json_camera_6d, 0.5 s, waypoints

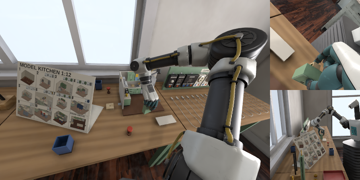R 82 93 526, -12 79 60, 47 58 -67, 21, tips 15 22 124, 15 71 125, 6 45 63, -10 42 56, -22 42 51. Base. Head -45 30. Camera 503, 13 -79 -60
{"arm": {"position": [0.082, 0.093, 0.526], "rotation": [0.875, -0.198, 0.442, 0.468, 0.581, -0.666], "gripper": 0.021, "thumb": [0.015, 0.022, 0.124], "index": [0.015, 0.071, 0.125], "middle": [0.006, 0.045, 0.063], "ring": [-0.010, 0.042, 0.056], "little": [-0.022, 0.042, 0.051]}, "base": [0.000, 0.000, 0.000], "head": [-0.787, 0.523]}

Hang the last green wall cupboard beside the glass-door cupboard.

{"arm": {"position": [0.098, 0.009, 0.497], "rotation": [0.974, 0.214, -0.074, -0.187, 0.580, -0.792], "gripper": 0.006, "thumb": [0.016, 0.037, 0.121], "index": [0.016, 0.057, 0.122], "middle": [0.006, 0.045, 0.062], "ring": [-0.010, 0.042, 0.057], "little": [-0.021, 0.042, 0.050]}, "base": [0.000, 0.000, 0.000], "head": [-0.786, 0.523]}
